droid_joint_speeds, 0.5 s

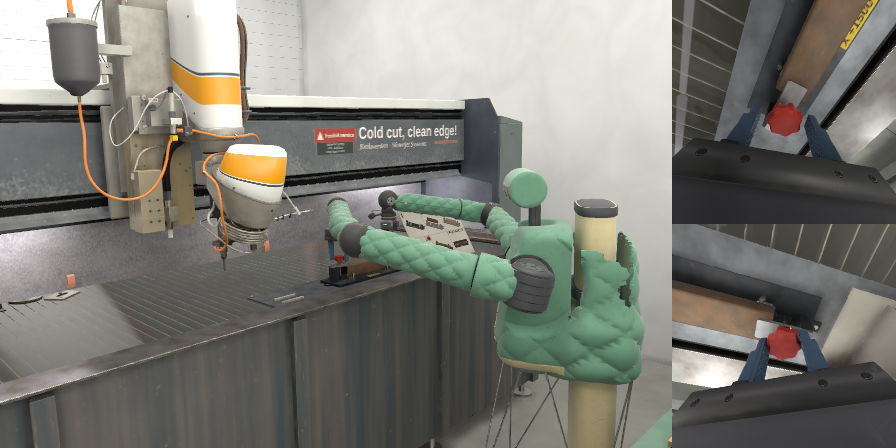R joints 119 75 -105 108 -79 100 -146, 669 -524 107, 0 0 -100, -2 -100 0, 42. L joints 103 -1 -90 68 102 -94 143, 817 -257 105, 0 0 -100, -96 28 0, 62. Torso joints 460. Base. Camera 90 1971 613, 31 -94 -15, -95 -31 -3

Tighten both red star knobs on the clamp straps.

[-0.01, 0.00, 0.01, -0.01, 0.00, 0.00, 1.02, 0.71, -0.04, 0.00, 0.06, 0.01, -0.06, -0.04, -1.01, 0.77, 0.001, 0.000, 0.000, 0.000]
